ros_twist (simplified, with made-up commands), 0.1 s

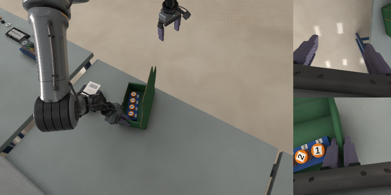R 141 -400 60, 54 -19 -82, -33 -94 -1, 13. L 391 -30 283, 0 -4 -100, -81 -59 2, 94. Base. Camera 282 -748 932, -3 48 -87, 100 -6 -7

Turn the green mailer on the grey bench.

right_twist: {linear: {x: 0.000, y: 0.000, z: 0.000}, angular: {x: 0.00, y: 0.00, z: 0.00}}
right_gripper: {position: 0.040}
left_twist: {linear: {x: 0.000, y: 0.000, z: 0.000}, angular: {x: 0.00, y: 0.00, z: 0.00}}
left_gripper: {position: 0.094}
cmd_vel: {linear: {x: 0.000, y: 0.000}, angular: {z: 0.00}}
